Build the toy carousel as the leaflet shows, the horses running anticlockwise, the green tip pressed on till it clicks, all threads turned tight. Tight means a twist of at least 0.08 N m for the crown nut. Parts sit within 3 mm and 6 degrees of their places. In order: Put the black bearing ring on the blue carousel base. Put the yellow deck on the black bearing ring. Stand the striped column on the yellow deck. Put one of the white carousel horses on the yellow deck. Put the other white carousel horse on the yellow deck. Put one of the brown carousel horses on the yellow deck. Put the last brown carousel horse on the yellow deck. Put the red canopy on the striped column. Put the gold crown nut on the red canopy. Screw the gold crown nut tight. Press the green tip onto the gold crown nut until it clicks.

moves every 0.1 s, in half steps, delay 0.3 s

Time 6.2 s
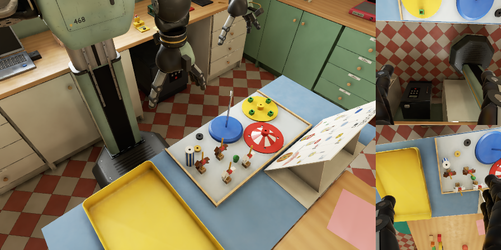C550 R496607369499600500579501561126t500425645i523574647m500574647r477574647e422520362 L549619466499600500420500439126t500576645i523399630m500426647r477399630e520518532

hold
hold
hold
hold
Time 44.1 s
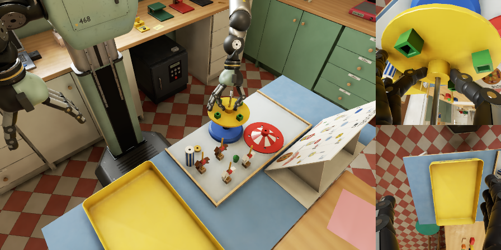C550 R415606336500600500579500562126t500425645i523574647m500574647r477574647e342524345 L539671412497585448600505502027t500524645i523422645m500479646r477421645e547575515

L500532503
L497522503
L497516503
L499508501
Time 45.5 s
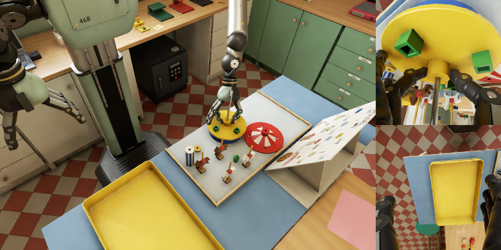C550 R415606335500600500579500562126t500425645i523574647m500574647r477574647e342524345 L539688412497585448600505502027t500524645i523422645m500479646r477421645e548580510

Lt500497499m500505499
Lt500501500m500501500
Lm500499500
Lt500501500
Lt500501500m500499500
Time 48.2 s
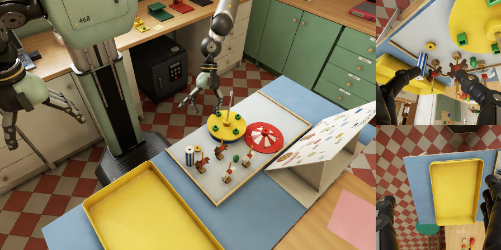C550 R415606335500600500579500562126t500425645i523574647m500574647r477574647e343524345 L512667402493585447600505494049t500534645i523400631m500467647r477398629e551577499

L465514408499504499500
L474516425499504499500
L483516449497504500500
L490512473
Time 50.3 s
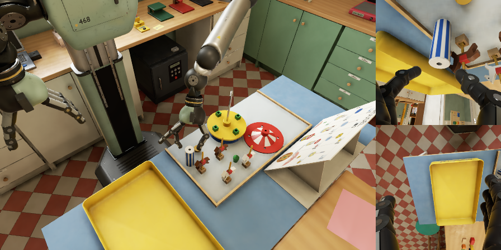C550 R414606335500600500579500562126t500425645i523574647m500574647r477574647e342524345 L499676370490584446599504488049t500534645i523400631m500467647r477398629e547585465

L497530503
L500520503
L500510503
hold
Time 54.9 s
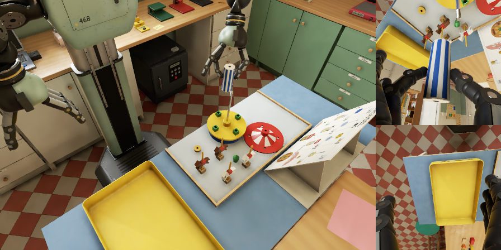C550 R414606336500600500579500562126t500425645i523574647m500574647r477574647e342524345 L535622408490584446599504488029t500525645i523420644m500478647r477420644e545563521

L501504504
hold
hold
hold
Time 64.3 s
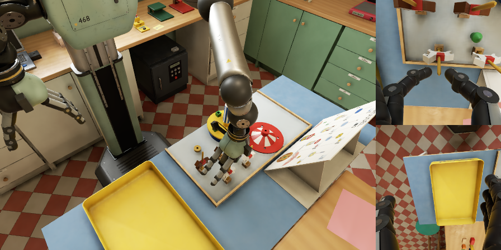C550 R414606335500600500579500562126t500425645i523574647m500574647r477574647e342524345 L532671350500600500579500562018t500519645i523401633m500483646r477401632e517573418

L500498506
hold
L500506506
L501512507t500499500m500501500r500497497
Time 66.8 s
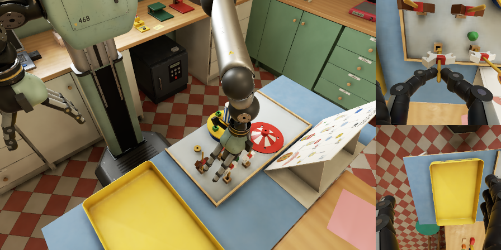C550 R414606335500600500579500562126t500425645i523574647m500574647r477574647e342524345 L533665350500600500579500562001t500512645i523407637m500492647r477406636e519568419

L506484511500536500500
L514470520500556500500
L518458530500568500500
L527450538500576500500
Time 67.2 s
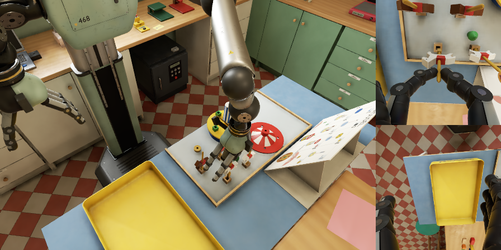C550 R414606335500600500579500562126t500425645i523574647m500574647r477574647e342524345 L533664351500600500584500555001t500512645i523412640m500492647r477406637e520566420

L527450541500578500500e524442533
L527452544500578500500
L524454547501578501500e524460538
L522460548501578501500
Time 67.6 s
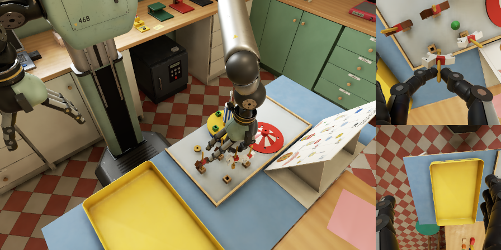C550 R414606335500600500579500562126t500425645i523574647m500574647r477574647e342524345 L538655357500600500600500505001t500512645i523413640m500492647r477406637e527555427

L522468548500578500500e524472541
L521472550500578500500e524478541
L518476550501578501500e522486540
L515482550501580501500e521490538
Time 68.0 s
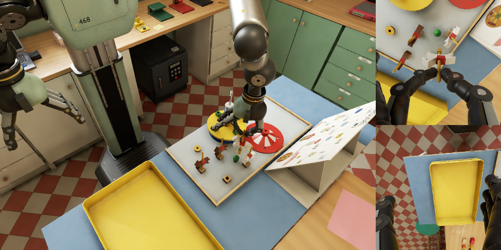C550 R414606335500600500579500562126t500425645i523574647m500574647r477574647e342524345 L543646366501600500585500448001t500512645i523413640m500492647r477406637e533546437

L512490550500578500500e518488538
L509498550501578499500e518496536
L507502550501578499500e518500536
L504512550501578501500e519508537
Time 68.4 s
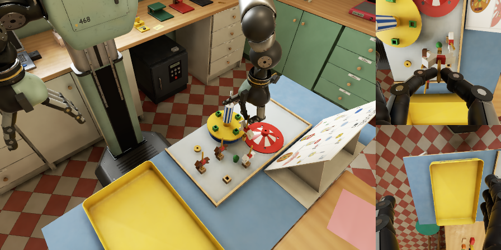C550 R414606335500600500579500562126t500425645i523574647m500574647r477574647e342524345 L547642377500600500541500409001t500512645i523413640m500492647r477406637e538542447

L502518548501578501500e518510536
L500524545500578500500e520518534
L498530544500578500500e517518531
L494536540501576501500e515528524
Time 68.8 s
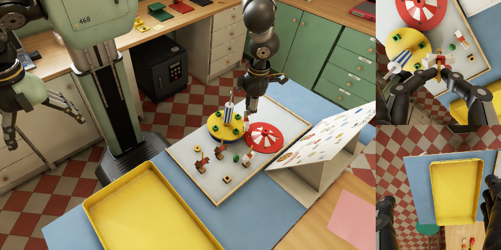C550 R414606335500600500579500562126t500425645i523574647m500574647r477574647e342524345 L549644387501600501483501402001t500512645i523413640m500492647r477406637e542543457

L493538535501572501500e514530520
L494534525500554500500
L494526517500534500500
L497512508500516500500
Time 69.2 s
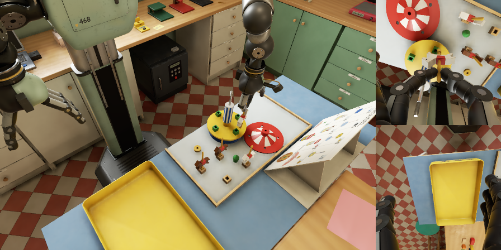C550 R414606335500600500579500562126t500425645i523574647m500574647r477574647e342524345 L548651396501600501431501428001t500512645i523413640m500492647r477406637e546548463

L499502504
hold
hold
L496506499500506500500
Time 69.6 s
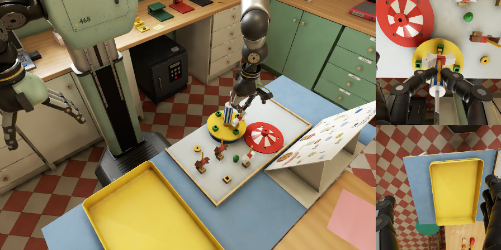C550 R414606335500600500579500562126t500425645i523574647m500574647r477574647e342524345 L548656399501600500417501445001t500512645i523413640m500492647r477406637e547549464

L493514499503512500500e499516484
L494514500e500522486
L497510500501504501500e501520493
L499508504
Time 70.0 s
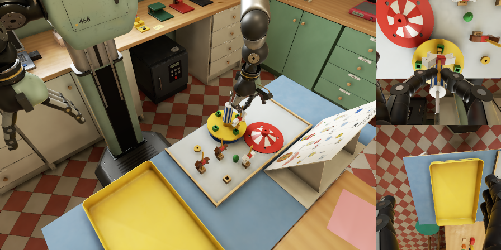C550 R414606335500600500579500562126t500425645i523574647m500574647r477574647e342524345 L547657398501600501415501447001t500512645i523413640m500492647r477406637e547551463

L499506504
hold
L499502501
hold
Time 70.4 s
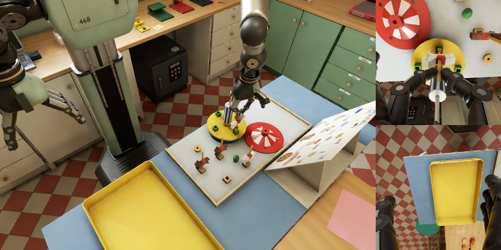C550 R414606335500600500579500562126t500425645i523574647m500574647r477574647e342524345 L547660398500600502413501450001t500512645i523413640m500492647r477406637e547554463

hold
hold
hold
L500504503
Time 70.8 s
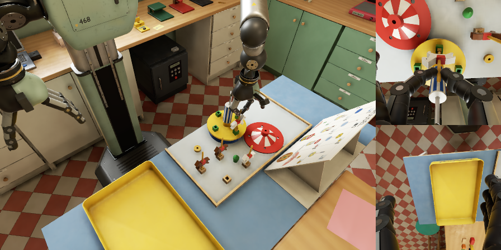C550 R414606335500600500579500562126t500425645i523574647m500574647r477574647e342524345 L547660398500600502413501450001t500512645i523413640m500492647r477406637e547554463

L500512503
L499516501
L499514501
L499508501
hold
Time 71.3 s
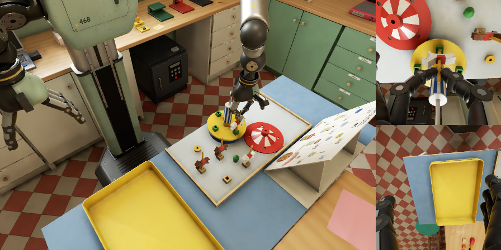C550 R414606335500600500579500562126t500425645i523574647m500574647r477574647e342524345 L547663398500600502413501450001t500512645i523413640m500492647r477406637e547555462

hold
Lt500496498m500504498
Lt500499500m500501500
Lt500501500m500499500
hold
Lt500502500
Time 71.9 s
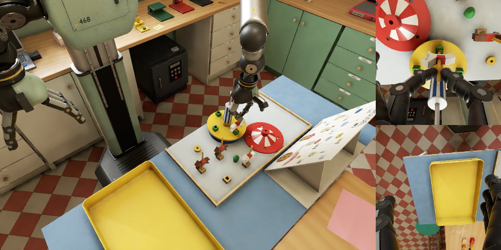C550 R414606335500600500579500562126t500425645i523574647m500574647r477574647e342524345 L547664398500600502413501450002t500511645i523413640m500491647r477406637e547556462

Lm500499500
Lt500504500m500497500
Lt500506500i500495497m500493500r500497498
Lt500505500i500490494r500494495
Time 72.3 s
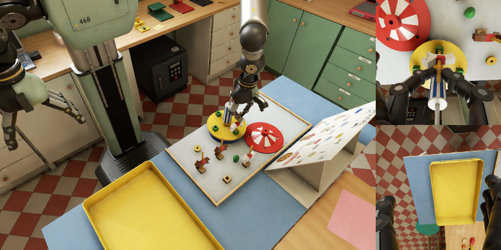C550 R414606335500600500579500562126t500425645i523574647m500574647r477574647e342524345 L547664398500600502413501450005t500513645i523413640m500490647r477406637e547556462

Li500489493
Li500491493r500494495
Li500494495
L499496501
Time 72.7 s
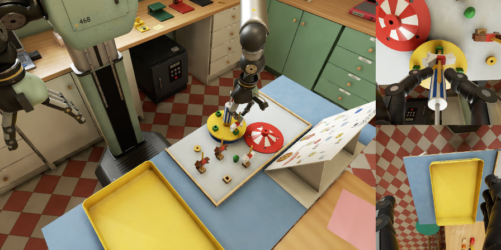C550 R414606335500600500579500562126t500425645i523574647m500574647r477574647e342524345 L547664398500600502413501450016t500518645i523404635m500484647r477402633e547556462

L499482501r500499499
L499466501499496499500i500498498r500499499
L501458499499482499500
L506456494500464500500i500499499
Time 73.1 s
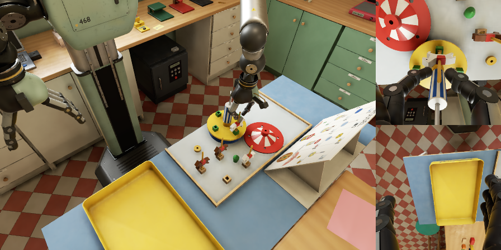C550 R414606335500600500579500562126t500425645i523574647m500574647r477574647e342524345 L547663398500600502413501450017t500519645i523399630m500483647r477398630e547555462

L511462483500444500500i500497497
L517470475501430499500r500498498
L519474468500424497500i500497497
L519478465499422499500i500497497
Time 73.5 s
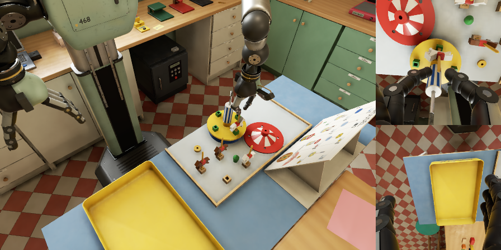C550 R414606336500600500579500562126t500425645i523574647m500574647r477574647e342524345 L548654396500600501429501429017t500519645i523400631m500483647r477399630e547552463

L517480466499422499500
L517482466499422499500e483492460
L514486463499422499500e479490453
L513490465499420499500e482504456
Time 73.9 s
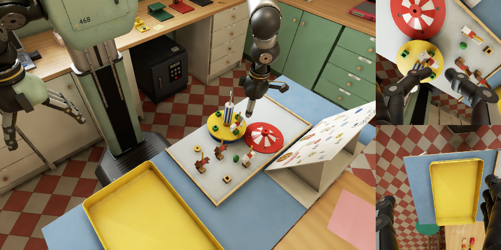C550 R414606335500600500579500562126t500425645i523574647m500574647r477574647e342524345 L552649389500600502481502402017t500519645i523400631m500483647r477399631e545554457

L510496468499420499500e482504459
L510500468499422499500e481508457
L506502469499422499500e479512456
L502508473500422500500e481512463
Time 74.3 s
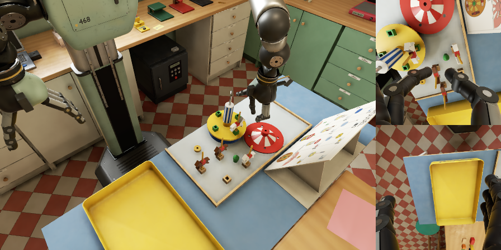C550 R414606335500600500579500562126t500425645i523574647m500574647r477574647e342524345 L555647381500600501540501408017t500519645i523400631m500483647r477399631e542553449

L500510475499422499500e482518464
L499514476499420499500
L496520479499420499500e483524469
L495524480499422499500e482522470
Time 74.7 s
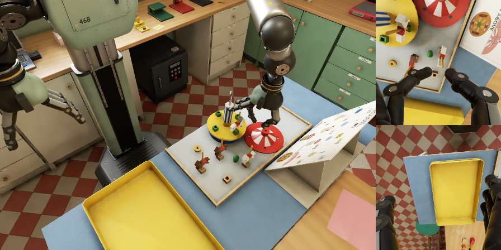C550 R414606335500600500579500562126t500425645i523574647m500574647r477574647e342524345 L557649374500600501584500446017t500519645i523400631m500483647r477399631e538555442

L492528483500422500500e486532472
L487532487500422500500e486536474
L489536489499422499500e490534479
L489538494499426499500e490528484
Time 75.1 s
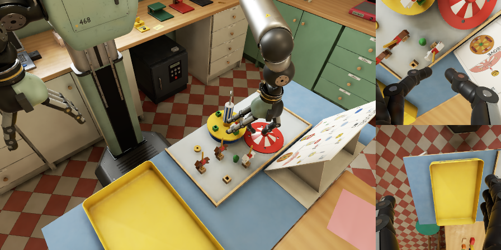C550 R414606335500600500579500562126t500425645i523574647m500574647r477574647e342524345 L555654369500600501600500504017t500519645i523400631m500483647r477399631e535561436

L493526499500442500500
L496518501500460500500
L496508501497478500500
hold
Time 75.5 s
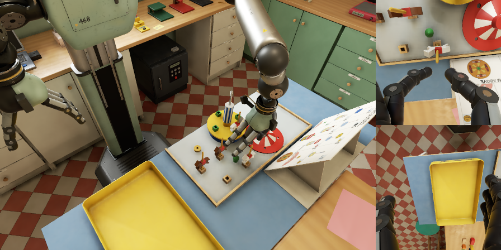C550 R414606335500600500579500562126t500425645i523574647m500574647r477574647e342524345 L553662366500600501584499554017t500519645i523400631m500483647r477399631e533566433

L499498504500500500500
hold
L500498503
L500500503
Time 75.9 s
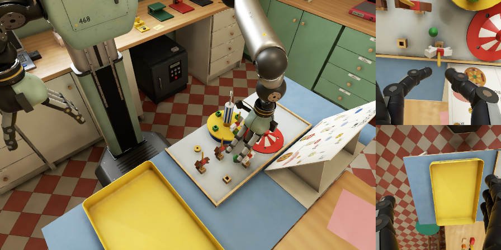C550 R414606335500600500579500562126t500425645i523574647m500574647r477574647e342524345 L553663366500600500578500562017t500519645i523400631m500483647r477399631e533568434

L500514503
L497530503
L497536503
L499532501
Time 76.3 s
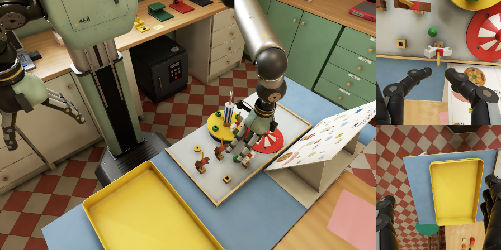C550 R414606335500600500579500562126t500425645i523574647m500574647r477574647e342524345 L553665366500600500578500562017t500519645i523400631m500483647r477399631e533569433

L500518503
hold
hold
hold
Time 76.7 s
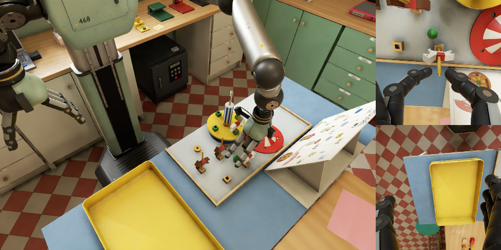C550 R414606335500600500579500562126t500425645i523574647m500574647r477574647e342524345 L553671366500600500578500562017t500519645i523400631m500483647r477399631e532573432

L500506506
L500512506t500498500i500498498m500502500r500498498
L500510506t500494500m500506500
hold
Lt500494500m500506500r500498498
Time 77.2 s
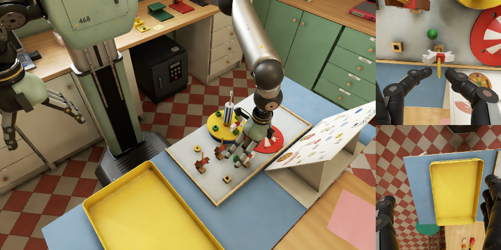C550 R414606335500600500579500562126t500425645i523574647m500574647r477574647e342524345 L553673366500600500578500562017t500519645i523400631m500483647r477399631e532574432

Lt500494500m500506500
L500498503t500494500m500506500
L500496503t500499499m500502499
L499488504t500497498i500498498m500507497r500499499
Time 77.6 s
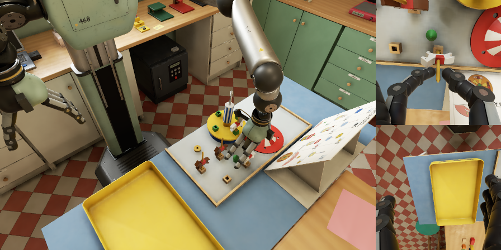C550 R414606335500600500579500562126t500425645i523574647m500574647r477574647e342524345 L553674367500600500578500562005t500513645i523400632m500489647r477400631e532574432

L499478504t500496498i500501501m500508496r500502501
L500472503t500494498i500503502m500508497r500503503
L499470501i500503503r500503502
L497470503i500503502r500502501
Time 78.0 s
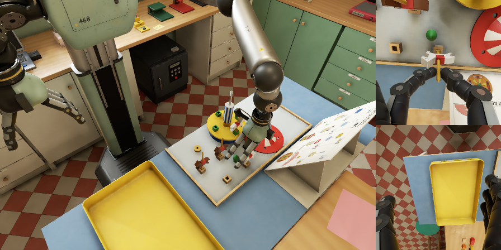C550 R414606335500600500579500562126t500425645i523574647m500574647r477574647e342524345 L553672367500600500578500562002t500512645i523401632m500491647r477401632e532573433

L499474504i500505504r500502501
L499486504t500496498r500505503
Lr500506504
Li500500499r500506504
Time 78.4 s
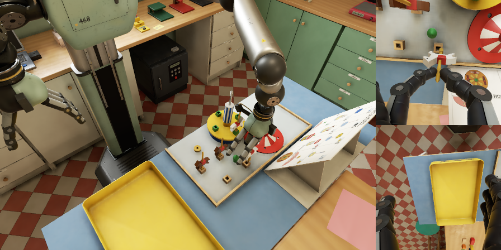C550 R414606335500600500579500562126t500425645i523574647m500574647r477574647e342524345 L553666366500600500578500562001t500511645i523405635m500491647r477406636e533569434

L500498503
Li500499499m500508496
L497496506i500505503
L489486511499502501500
